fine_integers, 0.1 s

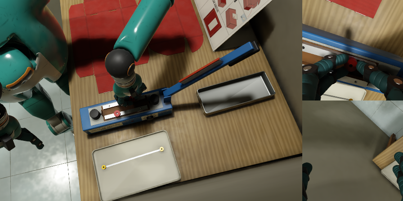R 391 -91 285, 20 -43 -88, -27 84 -48, 126, tips 0 -75 146, 12 74 147, -12 74 147. L 360 256 100, 1 0 -100, 10 99 0, 11, tips 0 14 145, 12 -14 146, -12 -14 146. Base. Camera 643 172 829, -30 17 -94, 58 81 -5
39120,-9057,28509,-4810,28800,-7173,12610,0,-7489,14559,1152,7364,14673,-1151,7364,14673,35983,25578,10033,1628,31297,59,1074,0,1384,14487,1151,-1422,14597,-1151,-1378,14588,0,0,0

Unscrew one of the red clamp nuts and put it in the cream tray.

39142,-9067,28484,-4810,28799,-7172,12610,0,-7487,14560,1152,7361,14675,-1151,7361,14675,35927,25498,10133,-2874,31142,-4,0,0,1184,14387,1151,-1222,14497,-1151,-1178,14488,-9,1,3
